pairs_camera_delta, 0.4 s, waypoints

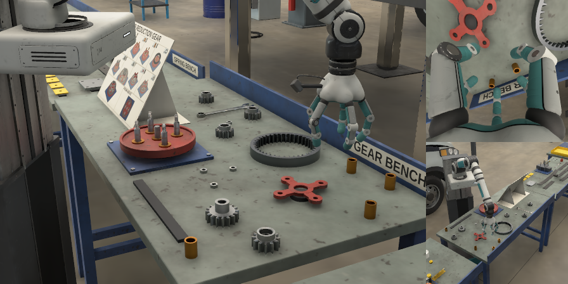R 286 -15 1282, 1 93 37, 85 -20 48, 93, tips 0 -60 147, 49 -15 147, 31 42 147, -30 42 147, -48 -16 147. Base. Camera 584, -2 -93 -37

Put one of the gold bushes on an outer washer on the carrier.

position x=+38 y=+28 z=+55 rotation rx=+0.0 ry=+5.8 rz=+2.0 grip=-33 thumb thumb_x=+0 thumb_y=+15 thumb_z=+0 index index_x=-18 index_y=+6 index_z=+0 middle middle_x=-11 middle_y=-15 middle_z=+0 ring ring_x=+11 ring_y=-16 ring_z=+0 little little_x=+18 little_y=+6 little_z=+0
